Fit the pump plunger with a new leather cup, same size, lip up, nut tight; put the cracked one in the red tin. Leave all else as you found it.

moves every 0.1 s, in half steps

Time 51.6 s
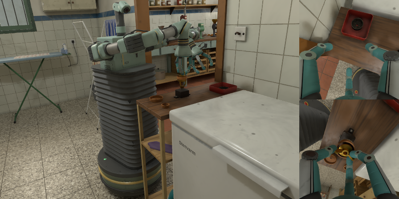C521 R546574543499600500546500411025t500457646i508506647m492506647e483527515 L586579589545583468472479406092t500554646i547473646m453473646e583532674

R497506500
R497502500
hold
hold
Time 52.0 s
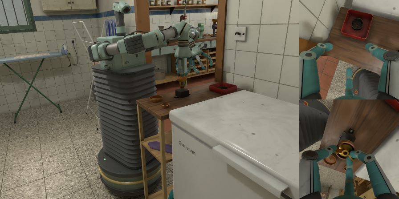C521 R546575543499600500546500411025t500457646i508506647m492506647e483528515 L586579589545583468472479406092t500554646i547473646m453473646e583532674

R496498499t500505499i487496493m513496493
Rt500502500i494498498m506499498
Rt500499500i501500500m500501500
Rt500498500i502501500m498501500
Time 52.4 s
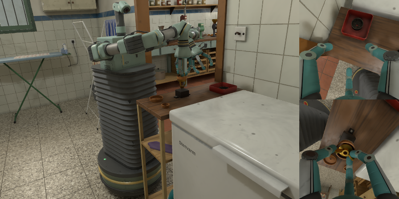C521 R546575543499600500546500411029t500455646i510506647m491506647e483528514 L586579589545583468472479406092t500554646i547473646m453473646e583532674

R497498500t500497500i502502500m498502500
Rt500496500i503502500m497502500
Rt500490500i515509499m485509499
Rt500483500i528516499m472515499
Rt500482501i530517500m470516500
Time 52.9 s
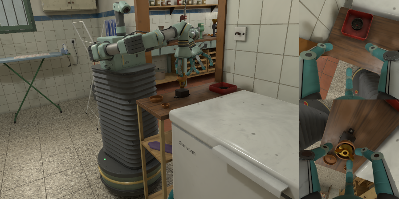C521 R546575543499600500546500411064t500442646i526516647m474516647e483528515 L586579589545583468472479406092t500554646i547473646m453473646e583532674

Rt500490500i523513500m477512500
Rt500498500
Rt500504500
Rt500506500
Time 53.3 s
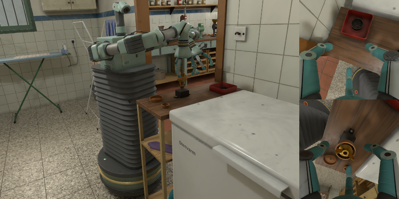C521 R546575543499600500546500411092t500438647i543526647m457525647e483528515 L586579589545583468472479406092t500554646i547473646m453473646e583532674

Rt500507500i501500500
Rt500507500
Rt500507500
Rt500506500
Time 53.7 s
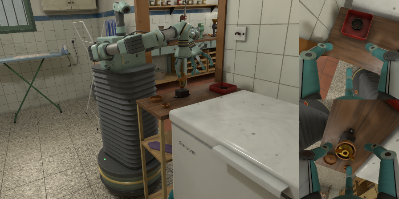C521 R546575543499600500546500411087t500446647i544526647m457525647e483528515 L586579589545583468472479406092t500554646i547473646m453473646e583532674

hold
hold
R489496491
R480494480
R482492465
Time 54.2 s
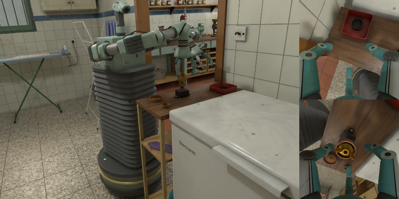C521 R546575543499600500546500411085t500449647i544526647m457525647e482528514 L586579589545583468472479406092t500554646i547473646m453473646e583532674

R491494460
R509496479
R523498506e524512521
R542498521e540512539
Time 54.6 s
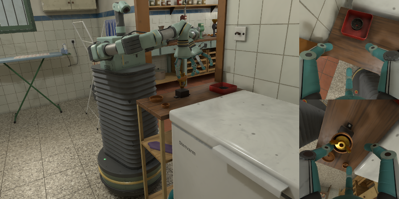C521 R545575537499600500546500411085t500449647i544526647m457525647e481528513 L586579588545583468472479406092t500554646i547473646m453473646e583532674

R560498514e552514554
R560496486e547512550
R546496455e530512533
R509496433e497512498
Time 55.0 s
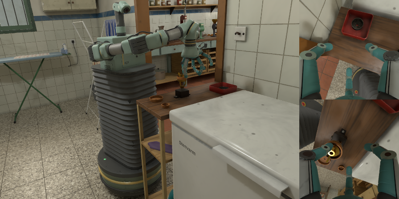C521 R556575537499600500546501411086t500447647i544526647m457525647e489529520 L587579589545583468472479406092t500554646i547473646m453473646e583532674

R472498432t500503500e469510465
R441498459e451506446
R425498492t500504500e445500444
R437498535e463494466
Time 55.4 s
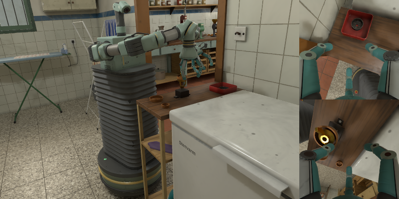C521 R550575529500600500546500411084t500451647i544526647m457525647e482530513 L586579588545583468472479406092t500554646i547473646m453473646e583531673

R462496564e494494495
R504496572500500500500t500498500
R540498559t500497500
R562498521t500496500
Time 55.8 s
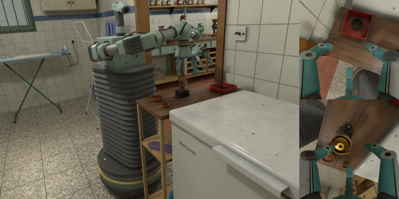C521 R547574539500600499546500411083t500452647i544526647m457525647e483529514 L586579589545583468472479406092t500554646i547473646m453473646e583532674

R566498484
R541498448
R508498428
R467498436
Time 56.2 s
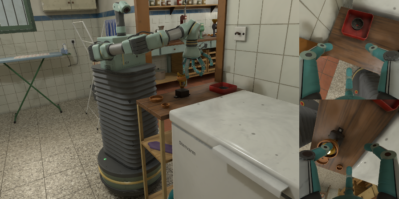C521 R556575536499600500546500411087t500446647i544526647m457525647e488529520 L587579589544584468472479406092t500554646i547473646m453473646e583532674

R438498456t500503500
R427498499t500504500e450504448
R433496536e466502466
R466496565
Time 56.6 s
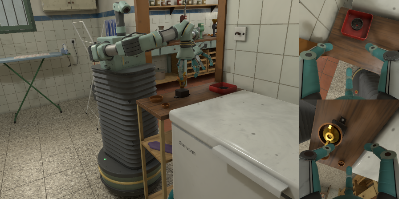C521 R548575529500600500545500411084t500451647i544526647m457525647e480530511 L586579588545584468472479406092t500554646i547473646m453473646e583531674

R506498573t500498500
R544498555
R568498523t500497500
R563498481t500497500
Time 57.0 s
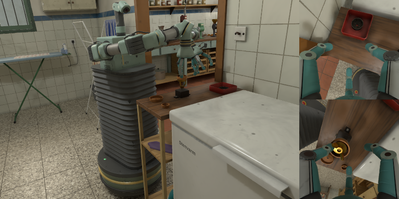C521 R551575540499600500546500411085t500449647i544526647m457525647e486529517 L586579589545583468472479406092t500554646i547473646m453473646e583532674

R543498445
R503498428
R465498432t500502500
R436496462t500503500e448506444
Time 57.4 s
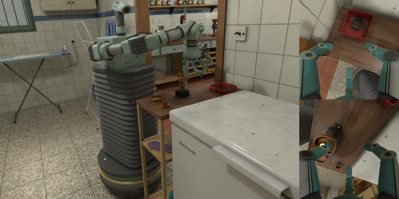C521 R555575531499600500546500411087t500446646i544526647m457525647e487530518 L587579589544584468472479406092t500554646i547473646m453473646e583531673

R423498501t500504500e446504445
R438498540e466498468
R467498568e500496500
R510498571
